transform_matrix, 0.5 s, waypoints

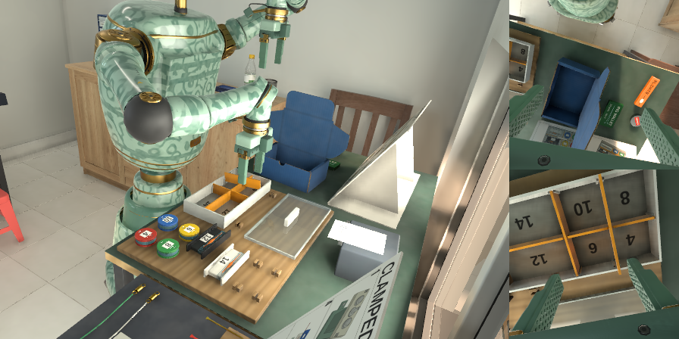R 428 -148 96, -1 0 -100, 7 100 0, 74. L 331 138 336, 0 0 -100, 0 100 0, 110. Camera 765 -920 519, -35 83 -44, 90 43 10
right matrix: -0.997 0.072 -0.008 0.428 0.072 0.997 0.001 -0.148 0.008 0.000 -1.000 0.096; gripper: 0.074
left matrix: -1.000 0.000 -0.001 0.331 0.000 1.000 0.001 0.138 0.001 0.001 -1.000 0.336; gripper: 0.110

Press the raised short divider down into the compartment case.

right matrix: -0.997 0.072 -0.013 0.431 0.072 0.997 0.003 -0.147 0.013 0.002 -1.000 0.076
left matrix: -1.000 0.000 0.000 0.330 0.000 1.000 0.000 0.138 0.000 0.000 -1.000 0.337
